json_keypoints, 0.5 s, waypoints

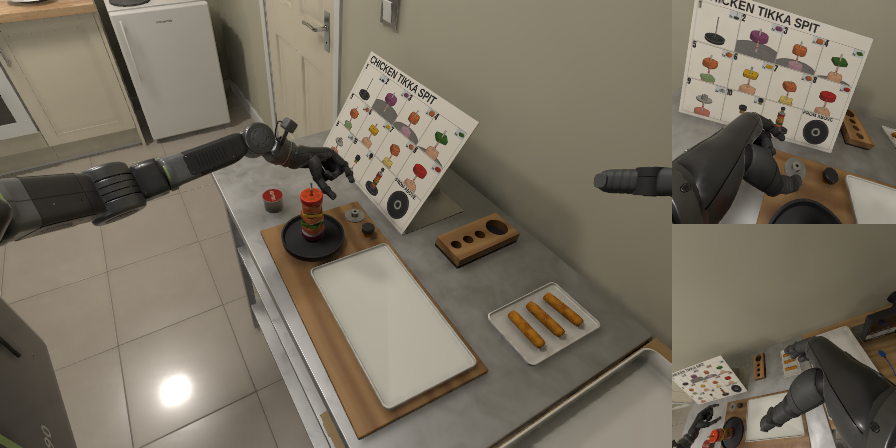R 506 -258 503, 28 77 -57, 81 -51 -29, 96, tips 15 -12 123, 21 106 124, 4 106 125, -13 107 122, -28 104 102. L 662 288 88, 20 -74 -64, -96 -27 0, 39, tips 15 -10 124, 15 -84 126, 6 -43 75, -10 -40 66, -22 -39 60. Camera 189 -271 675, 45 55 -70, 78 -62 2
{"right": {"points": [471.8, -350.7, 572.2, 458.8, -228.7, 520.0, 552.6, -288.2, 486.6], "thumb": [14.9, -11.9, 123.1], "index": [21.1, 105.6, 124.2], "middle": [3.9, 106.2, 125.3], "ring": [-12.6, 106.7, 121.6], "little": [-28.1, 104.3, 102.2]}, "left": {"points": [638.1, 376.9, 165.3, 633.6, 280.6, 88.0, 690.7, 296.3, 87.8], "thumb": [15.3, -9.6, 124.4], "index": [15.2, -84.1, 125.7], "middle": [6.2, -43.5, 74.6], "ring": [-9.8, -40.3, 66.3], "little": [-21.5, -39.4, 59.6]}}

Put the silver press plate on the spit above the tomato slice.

{"right": {"points": [471.1, -350.3, 572.5, 458.1, -228.3, 520.3, 552.0, -287.8, 487.0]}, "left": {"points": [644.2, 367.8, 154.7, 639.7, 271.7, 77.2, 696.5, 287.1, 77.1], "thumb": [15.3, -10.9, 124.4], "index": [15.2, -83.2, 125.7], "middle": [6.2, -43.5, 74.7], "ring": [-10.6, -40.3, 66.0], "little": [-21.4, -39.4, 59.6]}}
